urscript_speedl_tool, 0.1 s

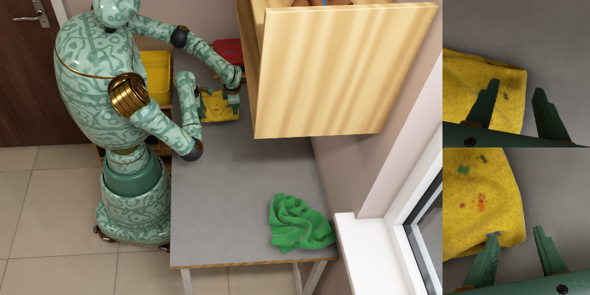R -80 1320 1250, 32 94 9, 5 8 -100, 42. L 58 1317 1271, 10 99 10, 5 10 -99, 41. Base. Camera 2193, 0 78 62, 100 0 0

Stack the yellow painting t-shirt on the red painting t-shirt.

speedl(in_tool([-0.021, -0.011, 0.068, 0.00, 0.00, 0.00]), a=5) # right
rq_move(158) # right
speedl(in_tool([-0.006, 0.006, 0.068, 0.00, 0.00, 0.00]), a=5) # left
rq_move(159) # left
set_base([0.000, 0.000, 0.00])
